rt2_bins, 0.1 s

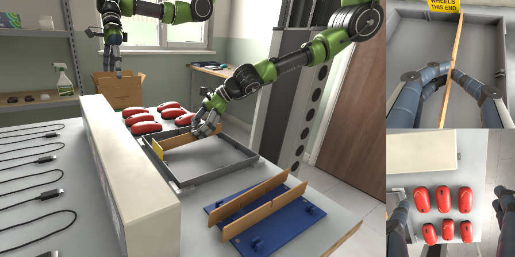R 638 -206 203, 10 0 -99, 3 -100 0, 126, tips 0 -75 146, 12 74 147, -12 74 147. L 460 82 44, 68 17 -71, 11 -99 -12, 0, tips 0 7 144, 12 -7 146, -12 -7 146. Camera 791 585 333, -49 -77 -41, -85 52 4

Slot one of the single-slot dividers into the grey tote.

0 128 128 128 128 128 128 0 128 128 128 128 128 128 128 128 128 128 128 126 128 128 128 255 128 128 128 128 128 128 128 128 128
